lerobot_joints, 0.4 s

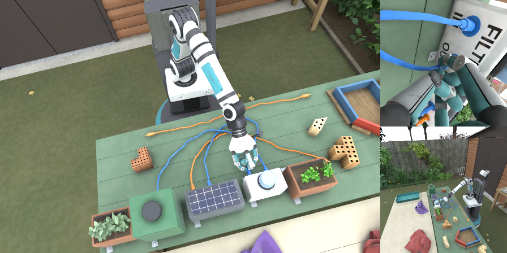R joints -19 11 107 -31 18 75, 699 181 59, 73 9 -67, 61 -53 59, 29, tips 0 30 95, 6 -10 146, 16 22 108, -11 1 146, 16 4 113. Torso joints 428. Base. Camera 987 -10 1028, -48 -1 -88, 16 98 -10
{"j1.pos": -19.1, "j2.pos": 11.0, "j3.pos": 106.9, "j4.pos": -31.4, "j5.pos": 17.5, "j6.pos": 75.2, "grip.pos": 18, "thumb_x.pos": 0.0, "thumb_y.pos": 29.9, "thumb_z.pos": 95.4, "index_x.pos": 6.4, "index_y.pos": -9.9, "index_z.pos": 146.4, "middle_x.pos": 16.0, "middle_y.pos": 21.8, "middle_z.pos": 108.5, "ring_x.pos": -10.5, "ring_y.pos": 1.4, "ring_z.pos": 145.5, "little_x.pos": 15.9, "little_y.pos": 4.3, "little_z.pos": 113.1, "t1.pos": 427.6, "forward.pos": 0.0, "left.pos": 0.0, "turn_left.pos": 0.0}

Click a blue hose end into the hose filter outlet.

{"j1.pos": -19.0, "j2.pos": 12.2, "j3.pos": 107.0, "j4.pos": -44.4, "j5.pos": 13.8, "j6.pos": 87.7, "grip.pos": 10, "thumb_x.pos": 0.0, "thumb_y.pos": 27.6, "thumb_z.pos": 100.5, "index_x.pos": -2.5, "index_y.pos": 0.2, "index_z.pos": 140.4, "middle_x.pos": 16.4, "middle_y.pos": 22.4, "middle_z.pos": 108.7, "ring_x.pos": 3.5, "ring_y.pos": -3.9, "ring_z.pos": 138.1, "little_x.pos": 18.6, "little_y.pos": 6.0, "little_z.pos": 107.0, "t1.pos": 427.6, "forward.pos": 0.3, "left.pos": 0.0, "turn_left.pos": 0.0}
